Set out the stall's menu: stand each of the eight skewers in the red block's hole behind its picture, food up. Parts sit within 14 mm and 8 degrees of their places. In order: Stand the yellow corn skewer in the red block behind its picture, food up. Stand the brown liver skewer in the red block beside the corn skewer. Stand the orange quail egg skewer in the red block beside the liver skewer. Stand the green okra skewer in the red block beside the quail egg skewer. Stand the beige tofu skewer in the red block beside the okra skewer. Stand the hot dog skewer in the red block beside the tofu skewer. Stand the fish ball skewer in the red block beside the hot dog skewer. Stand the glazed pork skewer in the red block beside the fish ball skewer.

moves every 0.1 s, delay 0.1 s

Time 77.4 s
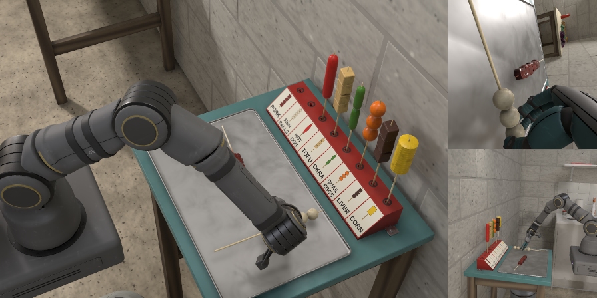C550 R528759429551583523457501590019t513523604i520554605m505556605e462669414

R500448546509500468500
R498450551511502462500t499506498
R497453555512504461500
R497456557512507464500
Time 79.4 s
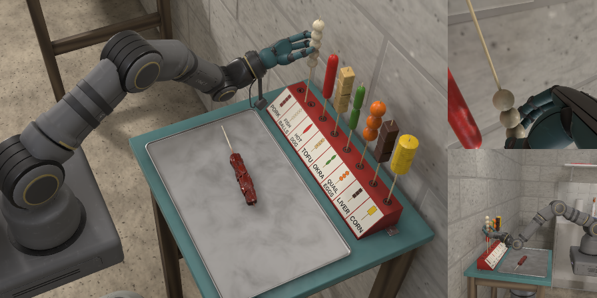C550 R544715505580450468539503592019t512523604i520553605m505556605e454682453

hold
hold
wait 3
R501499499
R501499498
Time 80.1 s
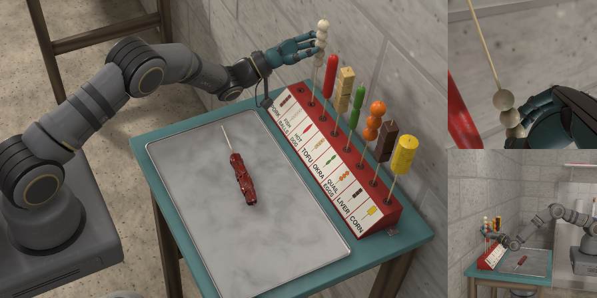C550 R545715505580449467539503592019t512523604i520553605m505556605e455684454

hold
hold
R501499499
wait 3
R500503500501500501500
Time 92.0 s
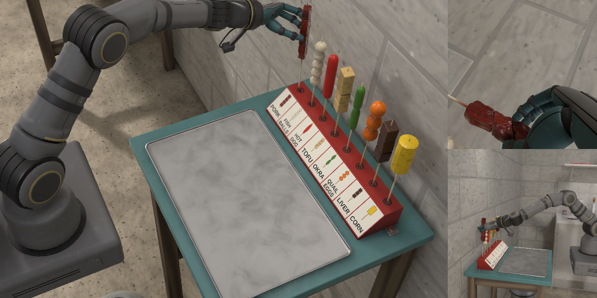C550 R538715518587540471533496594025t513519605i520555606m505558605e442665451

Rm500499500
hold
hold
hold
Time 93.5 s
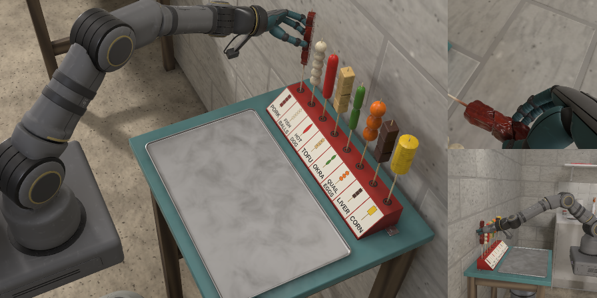C550 R539720518586542471533498594025t513519605i520555606m505558605e443667452

hold
R501503499
R501508499
R501515499
R500519499
R500519499
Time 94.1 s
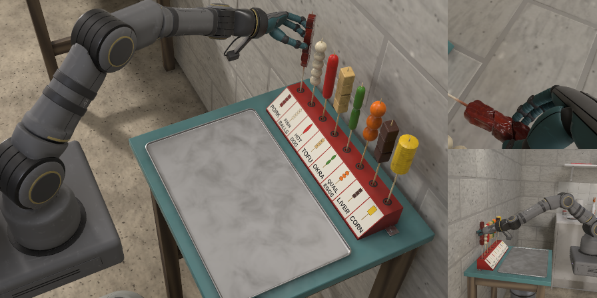C550 R539722517586542471533498594025t513519605i520555606m505558605e444669453

R500517499
R500512499
R500509499t501505499i500496499m500499500
Rt500502500i500499500
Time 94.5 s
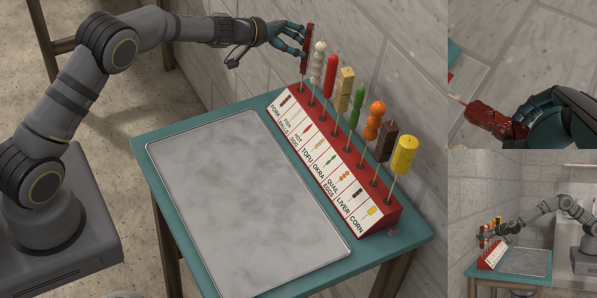C550 R539728517586542471533498594025t513519605i520556606m505558605e445671454

Rt500499500i500501500m500501500
Rt500499500i500501500m500502500
Rt500498500i500502500m500503500
Rt500498500i500503500m500503500
Rt500495500i500506500m500505500
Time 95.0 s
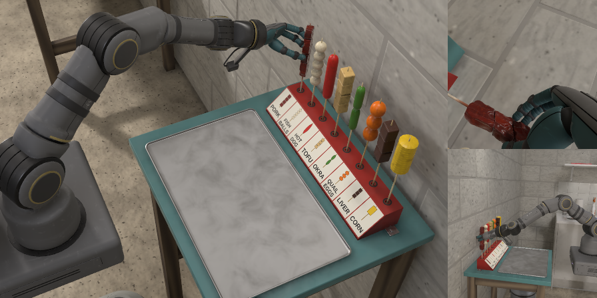C550 R539729517586542471533498594030t512517605i521558606m505561605e445671454

Rt500497500i500506500m500503500
Rt500499500
hold
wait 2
R492497501
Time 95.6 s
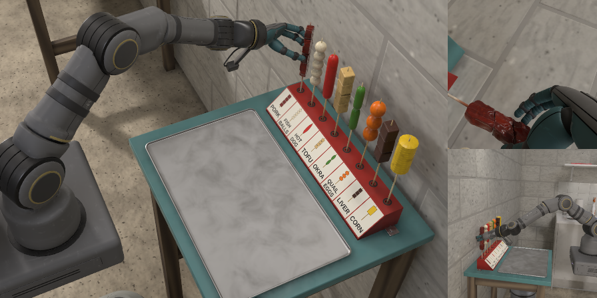C550 R539729517586542471533498594037t512514605i521564606m505564605e445671454

R483495503
R468490503
R457487502t500499500i499501500m500502500
R450484498t500493500i499507500m500508500
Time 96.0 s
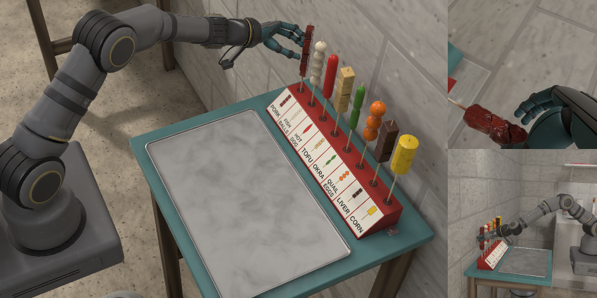C550 R533727518586542471533497594037t512514605i521564606m505564605e441666453

R447484495t500487500i500512500m500513500
R447484491t500488500i500512500m500512500
R448485489
R456487488
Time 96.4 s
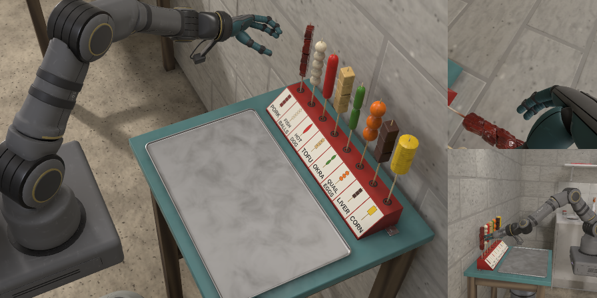C550 R516722517586541471533497594061t512503605i520576606m505577606e432657449

R466490490
R479494493
hold
hold
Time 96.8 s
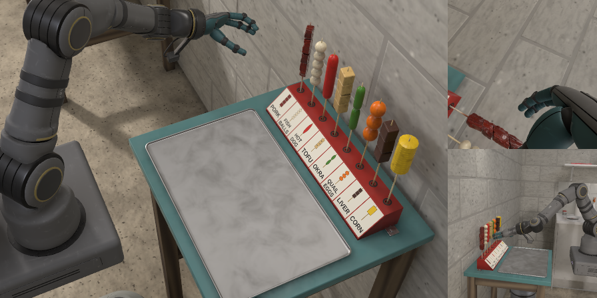C550 R505719514586541471533497594065t512501605i520578606m505578605e428653445

hold
hold
R501499500
hold
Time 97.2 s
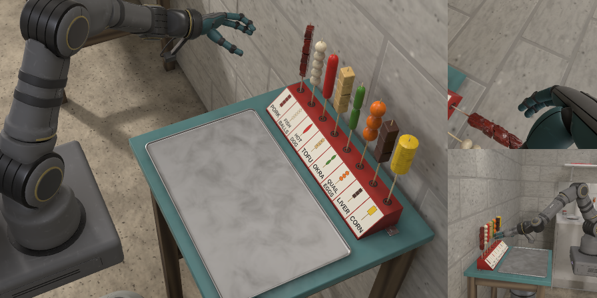C550 R505719514586542471533497594065t512501605i520578606m505578605e427653445

hold
hold
hold
hold
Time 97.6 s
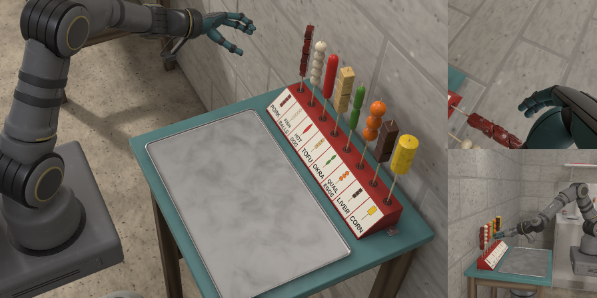C550 R505719514586542471533498594065t512501605i520578606m505578605e427653445

done
